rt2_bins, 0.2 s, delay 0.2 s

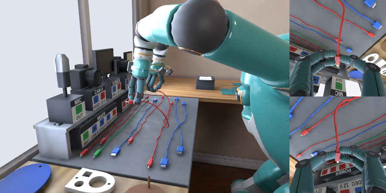R 534 -141 93, 16 -7 -98, 41 91 0, 7, tips 0 -13 130, 12 11 131, -12 11 131. L 519 206 138, 17 8 -98, -45 90 0, 7, tips 0 13 129, 12 -12 130, -12 -12 130. Base. Camera 308 833 346, 26 -93 -27, -96 -27 -1

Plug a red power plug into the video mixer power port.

0 132 144 128 128 128 156 255 128 128 128 128 128 128 128 128 128 132 124 133 128 127 100 255 128 128 128 128 128 128 128 128 128 128 128 128
